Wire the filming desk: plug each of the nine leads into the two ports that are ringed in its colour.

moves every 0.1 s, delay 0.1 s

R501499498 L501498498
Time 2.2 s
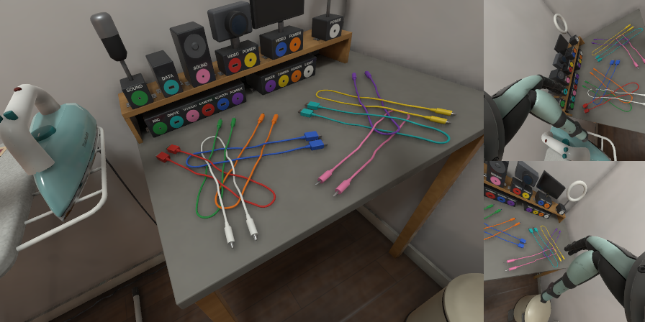C543 R546505304500600500533500594081t513490603i518589604m503590605e590486233 L451495314500600500467500406081t513510603i518411604m503410605e394504275 E521520

R500496498 L500496497
R500491497501500500500e498492498 L500491496501500500500e500493499
R500484496e497484495 L500484496e499486496
R500478495e496478493 L499479494e498478493
R500477496e494476494 L499476495e498475493
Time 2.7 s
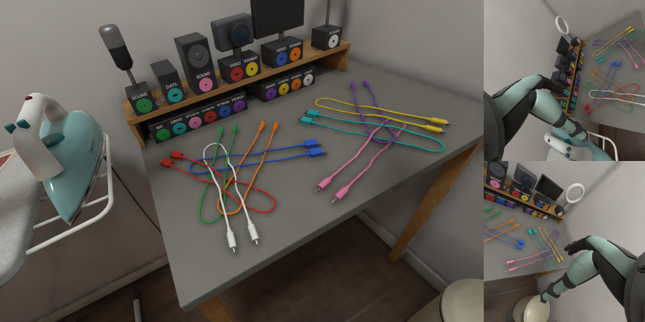C541 R547506306500600501534499594081t513490603i518589604m503590605e589487233 L452496317500600501466501406081t513510603i518411604m503410605e395505277 E521520

R500473497501500500500e493474494 L500472497501500500500e500472494
R501474499e493475495 L501473499e501473495
R501477499e494476496 L501477499e500475494
R501480499e495478496 L501479499e499476494
R501479499e495478497 L501478498e499476495
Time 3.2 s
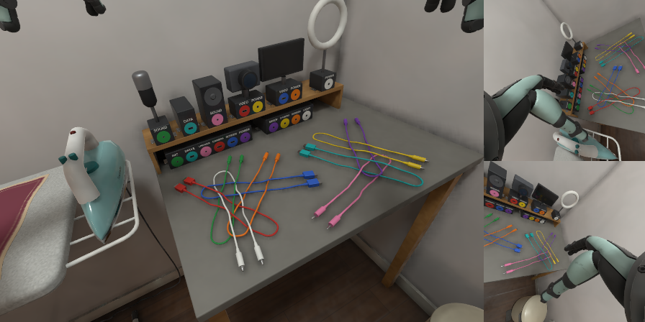C536 R551510316500600501535499594081t513490603i518589604m503590605e590491239 L457501327500600501465501406081t513510603i518411604m503410605e399509284 E521520

R501478499e494477497 L501478498e499475494
R500478498e494477497 L501478499e499475494
R501479499e494478497 L501478499e500476495
R501480499e494479497 L501479499e500477496
R501481499e495481498 L501481499e500478496
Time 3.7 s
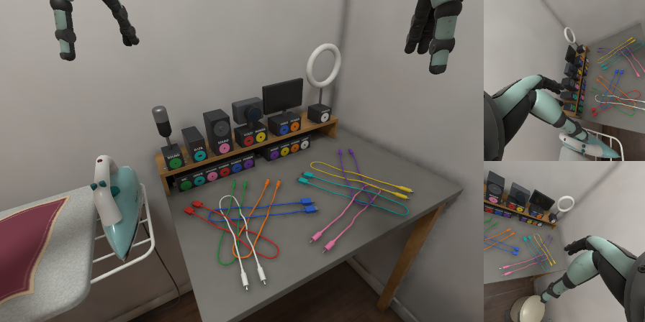C532 R555514324500600501535499594081t513490603i518589604m503590605e589493243 L460505336500600501465501406081t513510603i518411604m503410605e401510289 E521520

R501480499500500500500e495481498 L501480499e501478496
R501481499e495481499 L501480499e501478497
R501480499e494480498 L501479499500500500500e501477497
R501480499e494480498 L501479499e501477497
R501480500e494481499 L501479499e502478497
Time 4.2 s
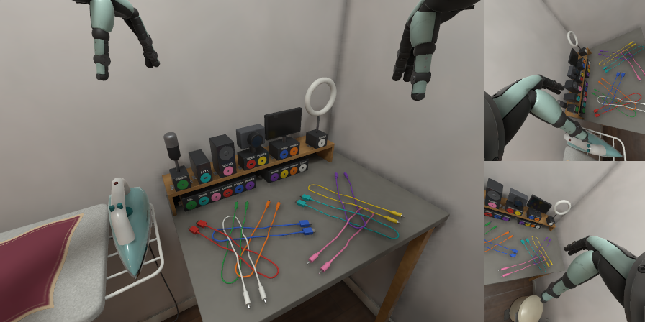C529 R558518331500600501536499593081t513490603i518589604m503590605e589495248 L464509344500600501464501407081t513510603i518411604m503410605e404512295 E521520

R501480500500500500500e494481499 L501480500e502479498
R502481500e495481499 L501480500500500500500e502479498
R502481500e495481499 L502480500e502479498
R501483500e495482499 L502482500500500500500e501480499
R501487499500500500500e497483500 L501487500e500483499
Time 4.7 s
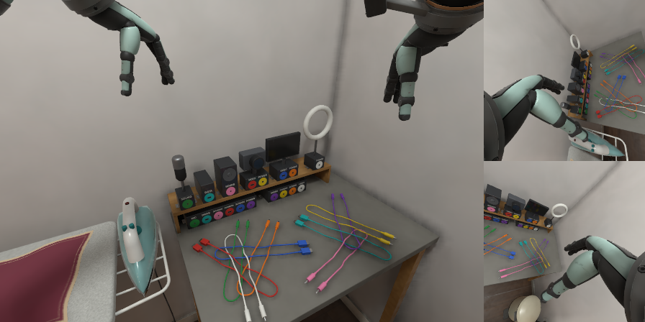C526 R561522339501600500536499593081t513490603i518589604m503590605e589499254 L467513352500600500464500407081t513510603i518411604m503410605e408515301 E521520

R502493499e498490501 L501492499e500489500
R501497500500500501500e499497502 L501496499500500500500
L501499500
R501498499500500500500
L501497498
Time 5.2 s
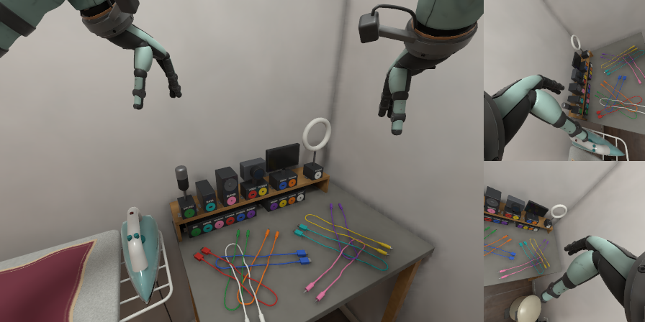C526 R562525341500600500536500593081t513490603i518589604m503590605e590499255 L468516354500600500464500407081t513510603i518411604m503410605e408515302 E521520

hold
hold
Ri499500500m500493500
Ri497500500m500474495
Ri496500500m501455478
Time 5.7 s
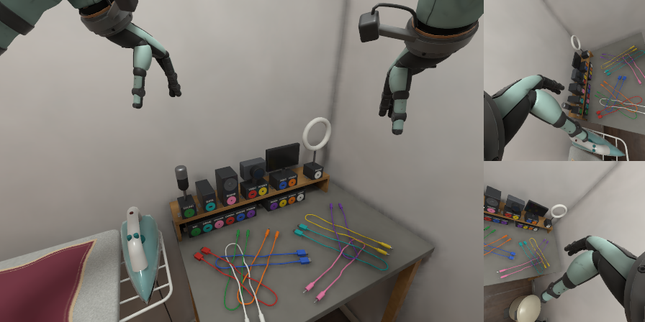C525 R562525341500600500536500593078t513490603i516589604m504572603e590499255 L468515354500600500464500407081t513510603i518411604m503410605e408515302 E521520

Ri496500500m502457461
Rm500475465
Rm500492482
Rm501498494
Rm501499496
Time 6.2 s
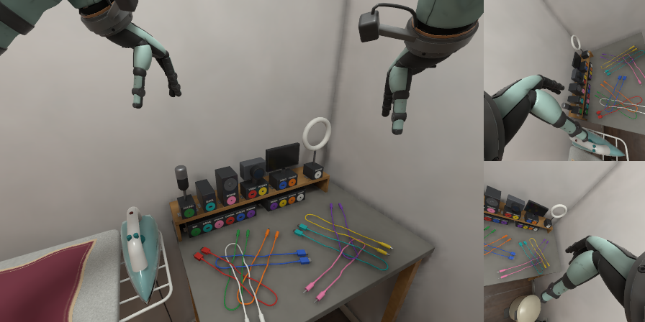C526 R562525341500600500536500593060t513489603i513588604m505537565e589499255 L468515354500600500464500407081t513510603i518411604m503410605e408515301 E521520

B500500501
Rm500500498 B500500506
B500500515
B500500526
B500500536
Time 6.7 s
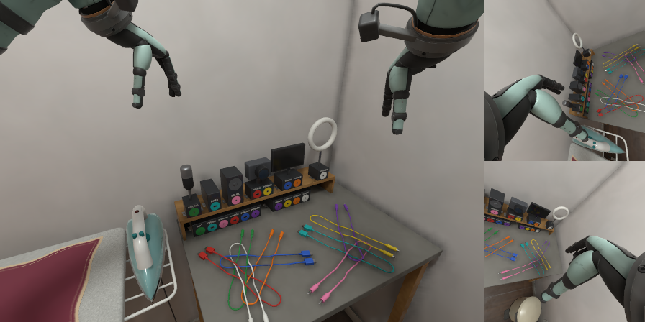C526 R562525341500600500536500593060t513489603i513588604m505536562e589499255 L468515354500600500464500407081t513510603i518411604m503410605e407515301 E521520

B500500544
B500500553
B500500561
B500500566
B500500571
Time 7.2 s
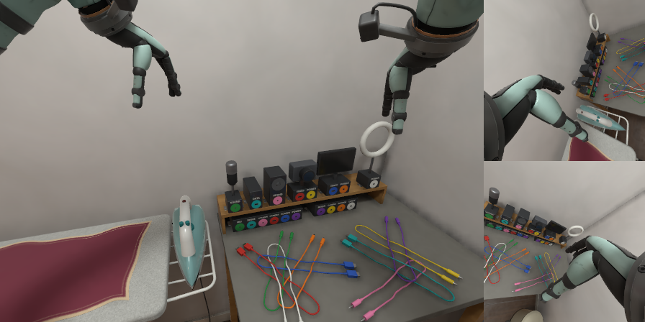C526 R562525341500600500536500593060t513489603i513588604m505536562e590499253 L468515354500600500464500407081t513510603i518411604m503410605e410515304 E521520

B500500575
B500500578
B500500579
B500500579
B500500577
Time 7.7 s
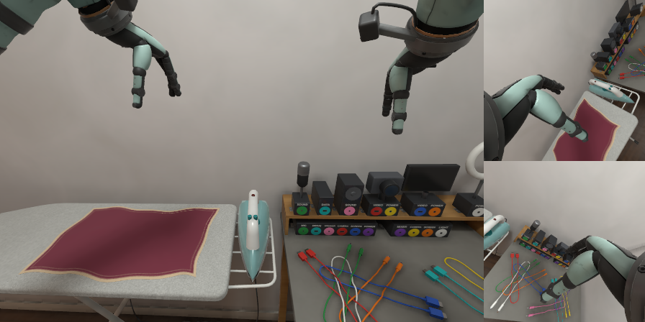C526 R562525341500600500536500593060t513489603i513588604m505536562e589499255 L468515354500600500464500407081t513510603i518411604m503410605e408515301 E521520

B500500574
B500500569
B500500563
B500500557
B500500549
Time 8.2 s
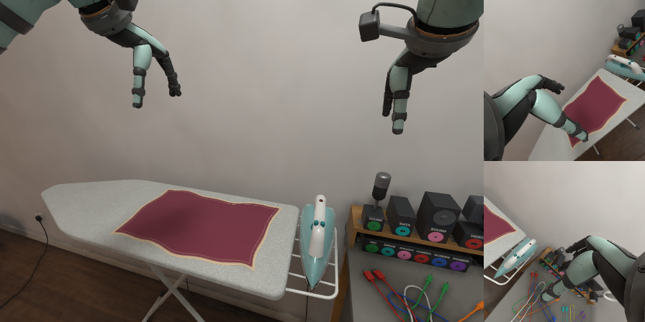C526 R562525341500600500536500593060t513489603i513588604m505536562e590499253 L468515354500600500464500407081t513510603i518411604m503410605e410515303 E521520

B500500540
B500500531
B500500521
B500500510
B501497504
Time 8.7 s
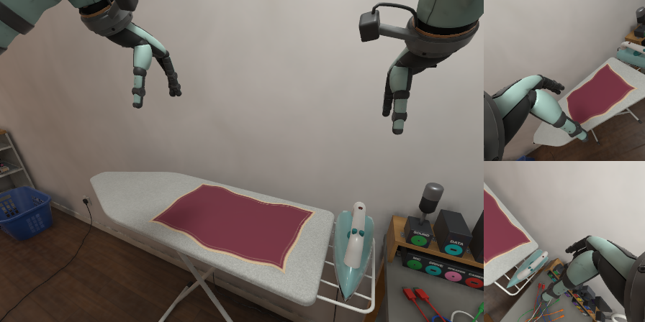C526 R562525341500600500536500593060t513489603i513588604m505536562e590499255 L468515354500600500464500407081t513510603i518411604m503410605e408515302 E521520

B503489503
B507478506
B511468510
B514459513
B516451514
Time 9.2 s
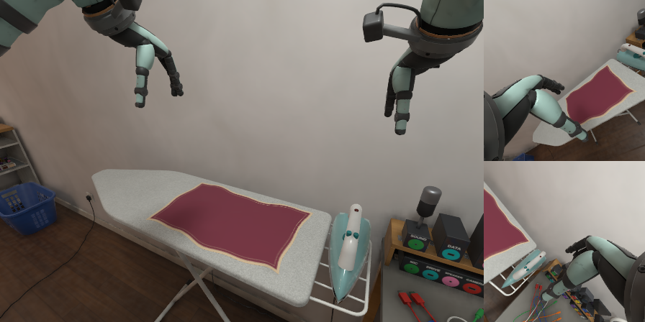C526 R564525341500600500536500593060t513489603i513588604m505536562e592499255 L469515354500600500464500407081t513510603i518411604m503410605e410514302 E521520

B518445516
B520441518
B520438519
B520438519
B520440519
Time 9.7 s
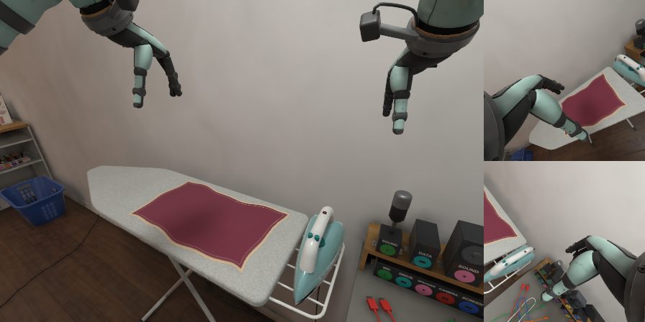C525 R562525341500600500536500593060t513489603i513588604m505536562e586499255 L468515354500600500464500407081t513510603i518411604m503410605e405515303 E521520

B519443518
B517449516
B515457513
B512465510
B508475508
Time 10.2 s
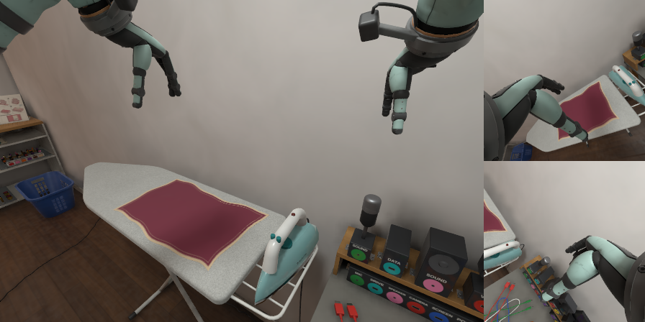C525 R562525341500600500536500593060t513489603i513588604m505536562e588499255 L467515354500600500464500407081t513510603i518411604m503410605e406515301 E521520

B504486505
hold
hold
hold
hold
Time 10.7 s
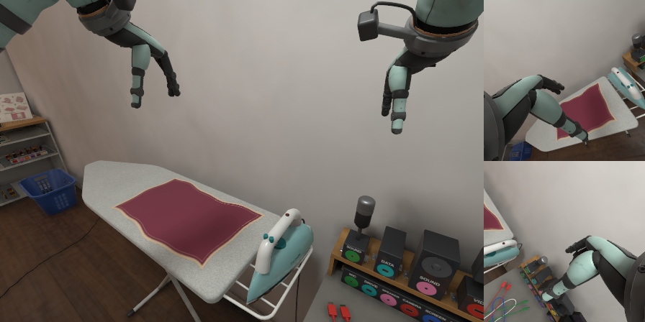C525 R562524341500600500536500593060t513489603i513588604m505536562e590499255 L468515354500600500464500407081t513510603i518411604m503410605e408515301 E521520

hold
hold
hold
hold
hold
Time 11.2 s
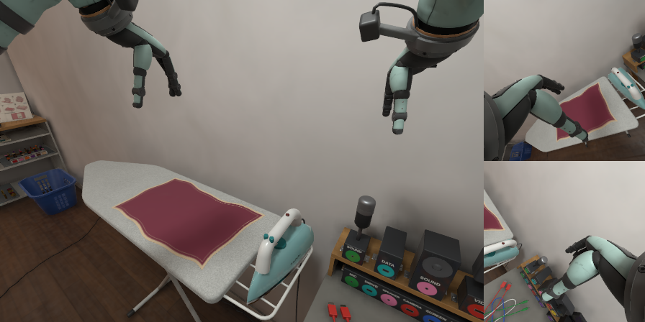C526 R562525341500600500536500593060t513489603i513588604m505536562e589499255 L468515354500600500464500407081t513510603i518411604m503410605e407515301 E521520

hold
E495503
E474517
E443537
E411558
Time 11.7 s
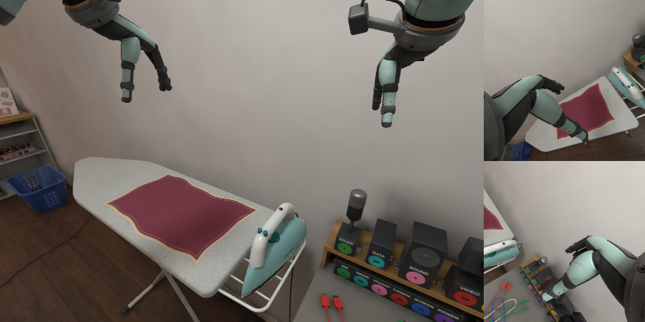C529 R551523346500600500527500596060t513489603i513588604m505536562e587498264 L456514350500600500473500404081t513510603i518411604m503410605e401513293 E516524

E389572
E385575
E399566
E430546
hold
